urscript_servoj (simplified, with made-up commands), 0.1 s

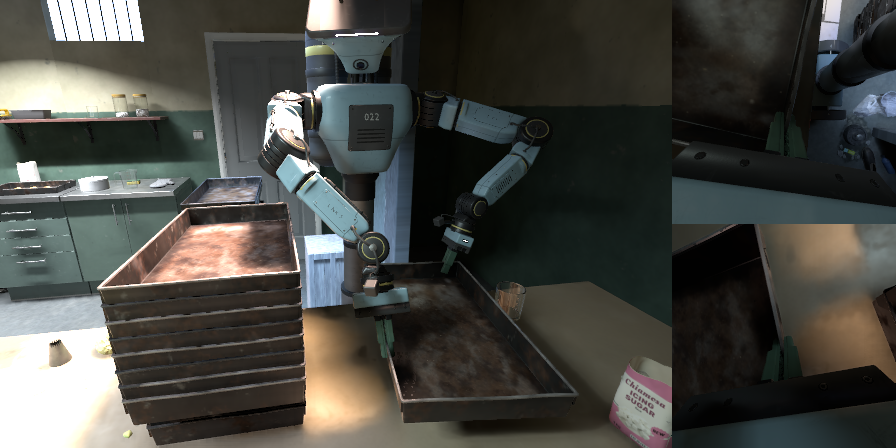R joints 77 13 -124 60 64 -38 87, 599 -128 1002, 45 1 -89, -21 -97 -11, 3. L joints 70 56 -125 120 -132 33 -22, 272 189 994, 5 -37 -93, -97 20 -14, 3. Torso joints 560. Camera 1168 -367 1475, -92 22 -31, 24 97 -1
right: servoj([1.3413, 0.2270, -2.1683, 1.0543, 1.1146, -0.6545, 1.5127])
right: rq_move(249)
left: servoj([1.2214, 0.9753, -2.1799, 2.0875, -2.2974, 0.5728, -0.3864])
left: rq_move(248)
set_torso([0.560])

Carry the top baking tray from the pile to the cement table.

right: servoj([1.1958, 0.1623, -2.1032, 0.8753, 1.0637, -0.6157, 1.4737])
right: rq_move(255)
left: servoj([1.0725, 0.9547, -2.1495, 1.9590, -2.4089, 0.4911, -0.3673])
left: rq_move(255)
set_torso([0.562])
